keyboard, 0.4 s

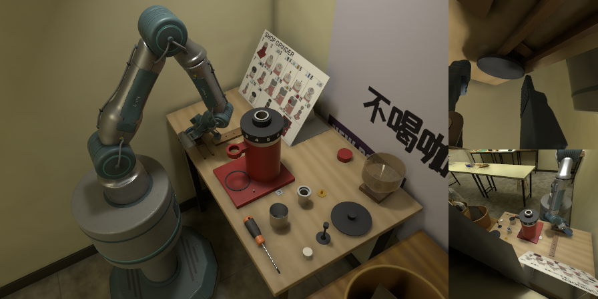R -246 946 983, -64 69 34, -56 -11 -82, 85. Base. Camera 980, -7 73 68, 100 10 0

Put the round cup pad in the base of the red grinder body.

> d1 f2 w1 x4
